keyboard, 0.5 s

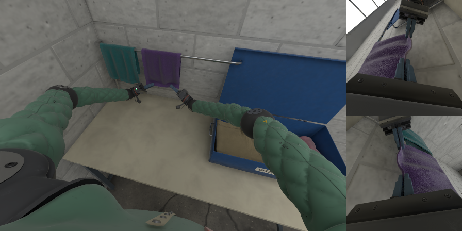R -11 654 830, -74 -34 58, -17 -73 -66, 3. L -147 658 856, 93 -34 13, 18 73 66, 4. Base. Head 20 49. Camera 859, 0 76 65, 100 0 0

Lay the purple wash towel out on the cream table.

R> a3 r13 s29 k1 L> a4 r16 s23 k1 j1
